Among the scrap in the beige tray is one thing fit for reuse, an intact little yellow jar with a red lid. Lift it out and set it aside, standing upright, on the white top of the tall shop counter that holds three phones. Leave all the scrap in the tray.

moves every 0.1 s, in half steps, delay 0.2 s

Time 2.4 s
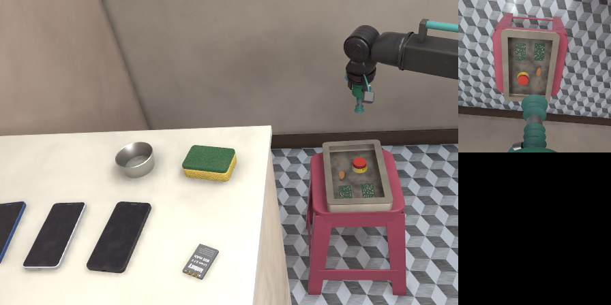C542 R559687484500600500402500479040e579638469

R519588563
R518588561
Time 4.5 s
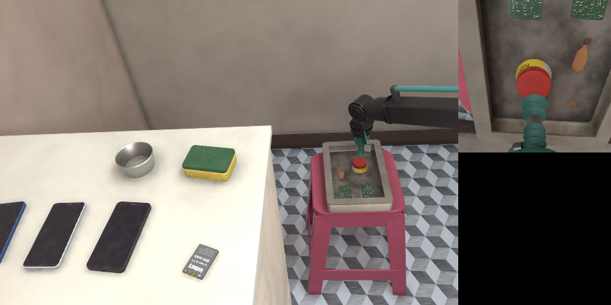C542 R571763523500600500402500479040e587706506

R502530512
R502540514
R500542513500500500460
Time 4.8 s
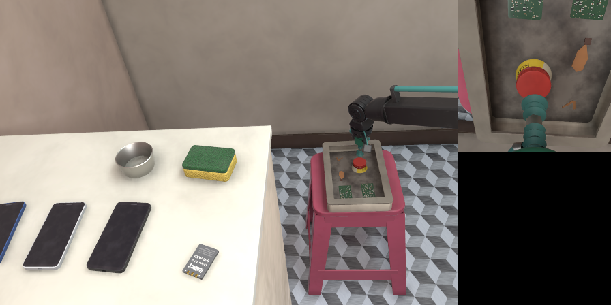C542 R571765524500600500402500479040e586709507

R500536506
R501528502
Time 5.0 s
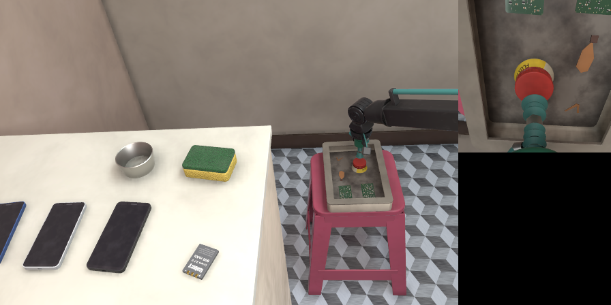C542 R571770526500600500402500479040e586713509

R500520500
R500516500
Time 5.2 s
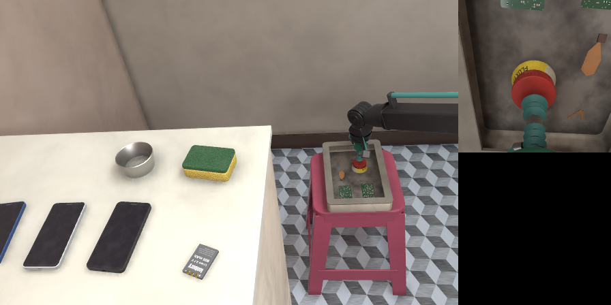C542 R571773526500600500402500479040e586716509

hold
R500510500
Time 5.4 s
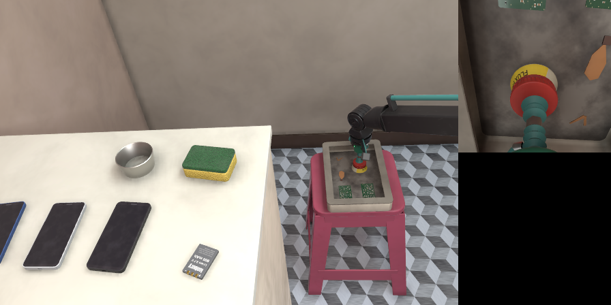C542 R571775526500600500402500479000e586717509

hold
hold
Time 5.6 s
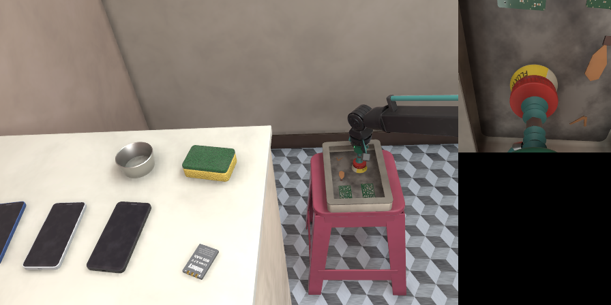C542 R571775526500600500402500479000e586717509

R500494500
R500476500
R499448498
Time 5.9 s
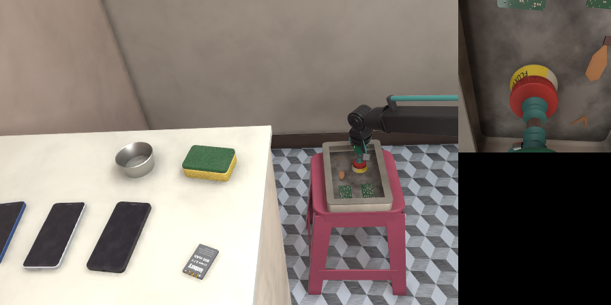C542 R571775526500600500402500479000e586717509

R499426496
R494408487500494500500
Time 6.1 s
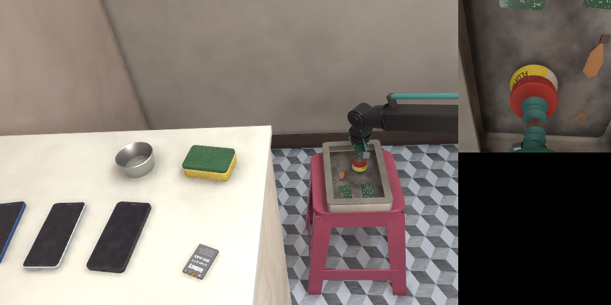C542 R571770526500600500402500479000e586712509

R489398472500488500500
R485396460500484500500
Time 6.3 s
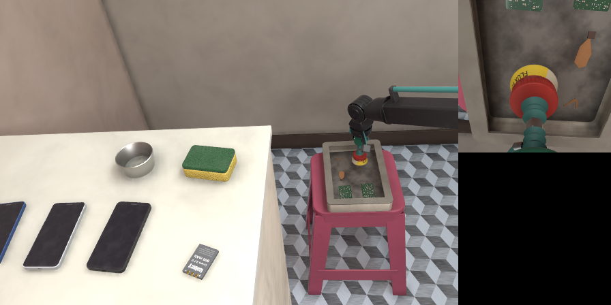C542 R570760525500600500403500478000e586703507

R482400455500478500500
R480404449499476498500
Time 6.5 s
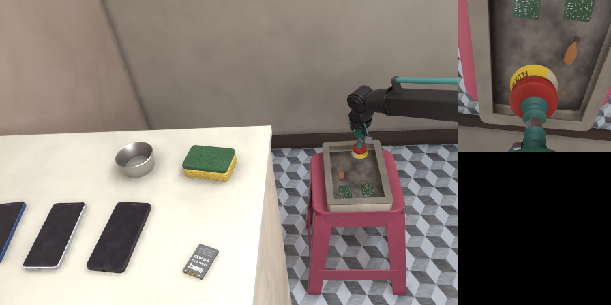C542 R569749521500600501404500472000e585693503

R478404443499474498500
R475406440498474501500
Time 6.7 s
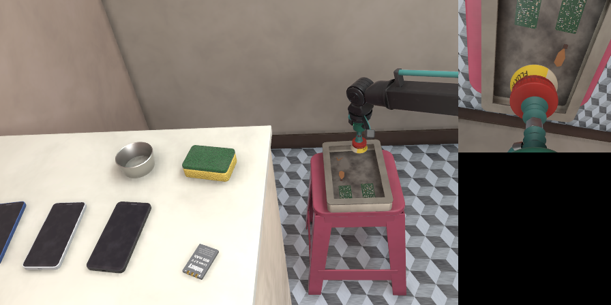C542 R567739515500600501407500463000e584684498

R474408438498474501500
R472412437500476500500
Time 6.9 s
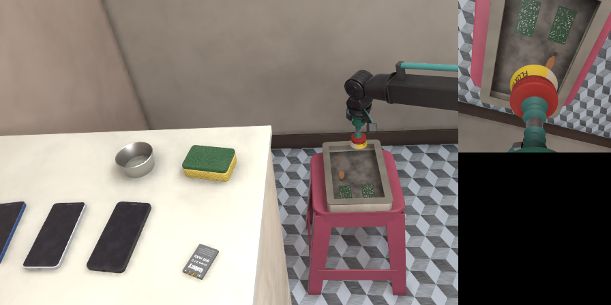C542 R564728509500600500411500454000e582674492

R470414434500476500500
R469414432499474498500
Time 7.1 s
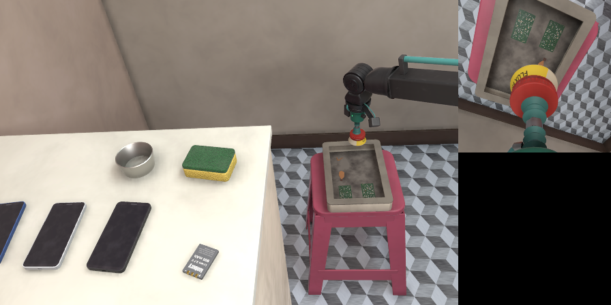C542 R561719502500600500415500447000e580666485

R469414432499474498500
R469416432500476500500
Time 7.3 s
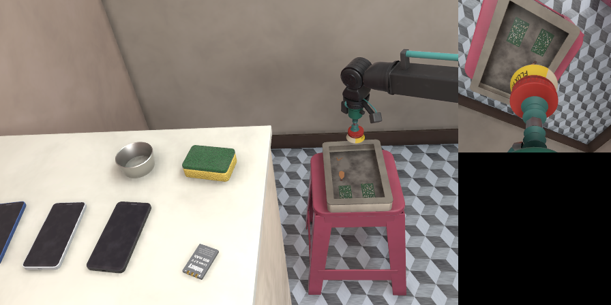C542 R558709494500600500421500439000e577658479

R466418429498476501500
R466420432498476501500
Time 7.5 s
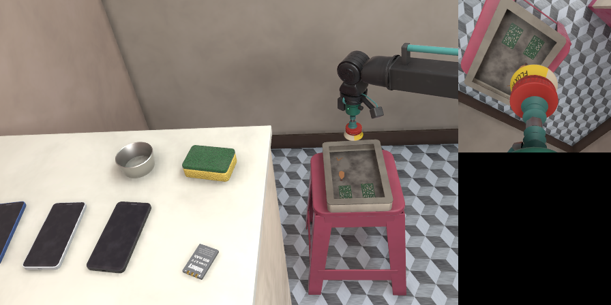C542 R555700487500600501427500432000e574649472

R463418429500474500500
R463422429500474500500
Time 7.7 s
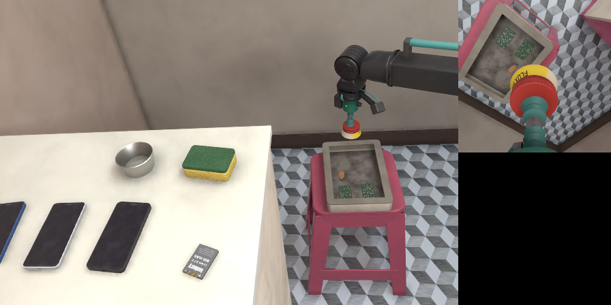C542 R551691479500600500434500425000e572642465

R463422429499474498500
R460424429499476498500
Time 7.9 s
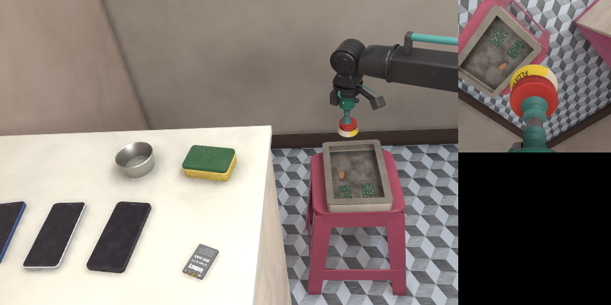C542 R547683471500600500441500419000e568634458

R459424427500476500500
R459424427500476500500
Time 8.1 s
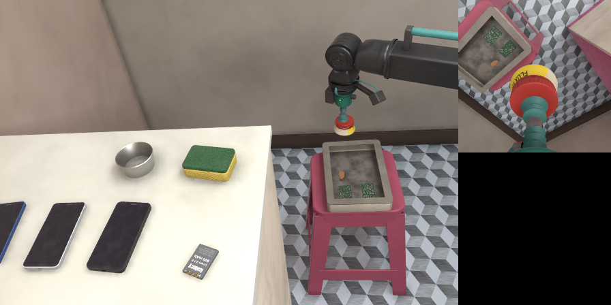C542 R543675464500600500449500414000e565627451

R456424427500474500500
R453428427499474498500
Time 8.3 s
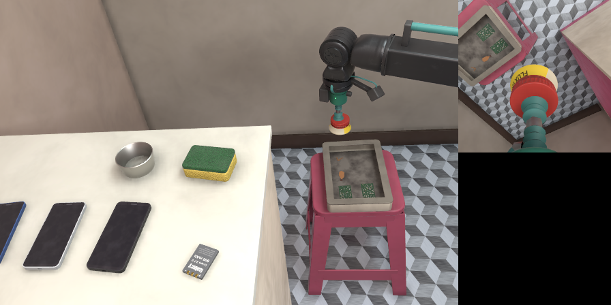C542 R539666456500600501457500410000e561620444

R453430427499476498500
R450430429498476501500
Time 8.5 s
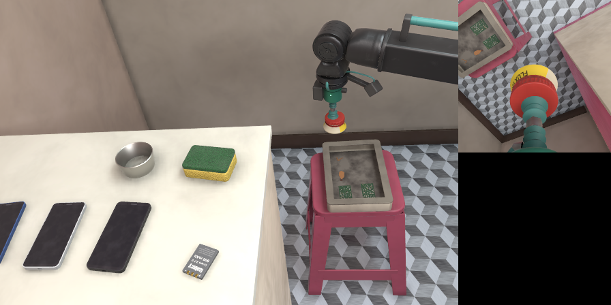C542 R534658448500600501466501406000e556613437

R448430429498476501500
R443432427500474500500
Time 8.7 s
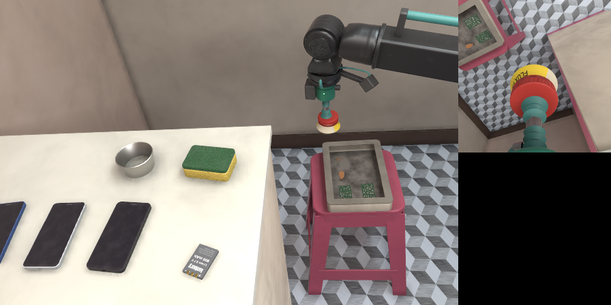C542 R529651440500600500475500403000e552606431

R441436427500474500500
R435438429500474500500
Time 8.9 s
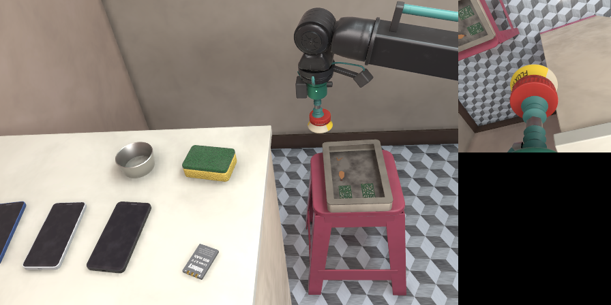C542 R523644432500600500484500401000e546600424

R433442434499476498500
R434452444499478498500
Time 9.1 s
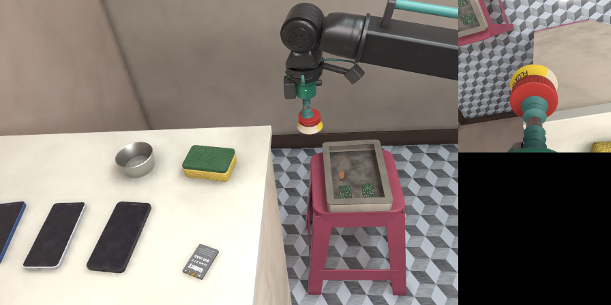C542 R516637424500600500494500400000e540594417

R438464455500482500500
R446474467500486500500
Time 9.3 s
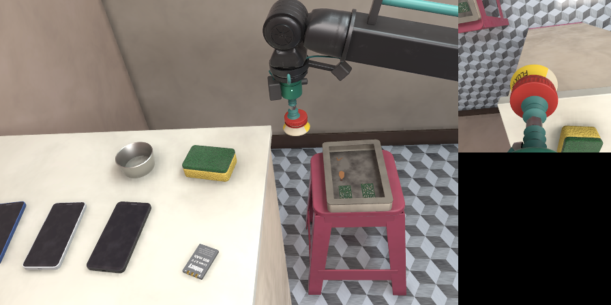C542 R509631418500600500502500400000e532589412

R458484478500488500500
R477492488
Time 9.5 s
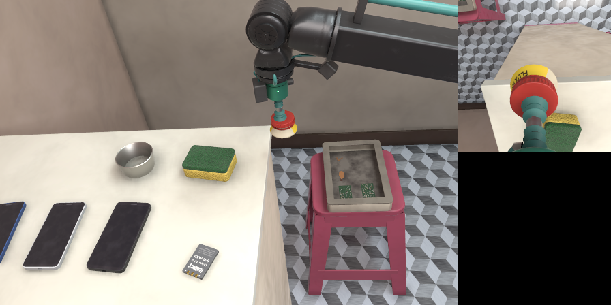C542 R503628414500600500508500400000e527586408

hold
hold
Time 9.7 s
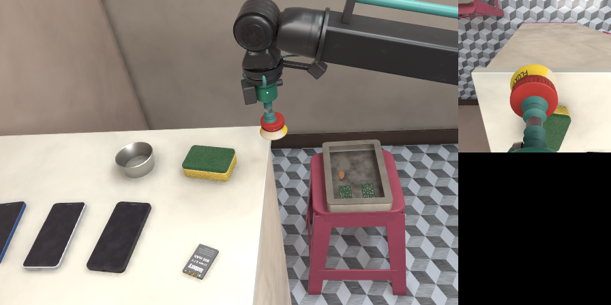C542 R500628412500600500511500401000e524585407

hold
hold
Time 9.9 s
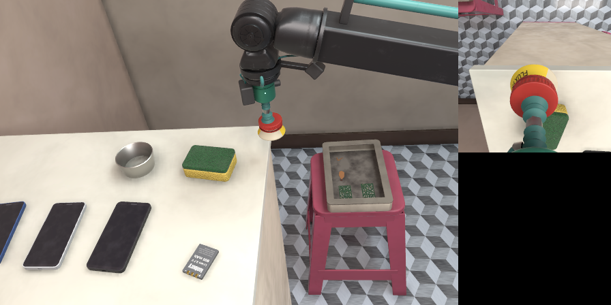C542 R500627412500600500511500401000e524585407

R486500486
R470500471
R452500456
